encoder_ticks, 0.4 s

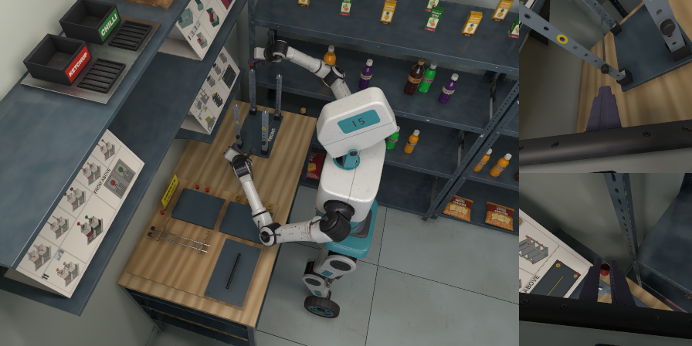R joints 88 61 -55 85 -128 92 77, 613 -509 340, 61 -34 -72, -76 -51 -41, 17. L joints 46 4 -45 83 -131 53 -58, 591 -151 122, 43 -75 -50, -79 -5 -61, 0. Torso joints 393. Base. Camera 95 960 1727, 17 -52 -83, -95 -31 -1
3047,2737,1427,3021,595,3097,2925,17,2569,2090,1539,2987,554,2656,1385,0,393,0,0,2048

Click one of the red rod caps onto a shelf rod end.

2949,2780,1453,2932,705,3035,2916,0,2564,2077,1504,2974,486,2605,1360,0,393,0,0,2048
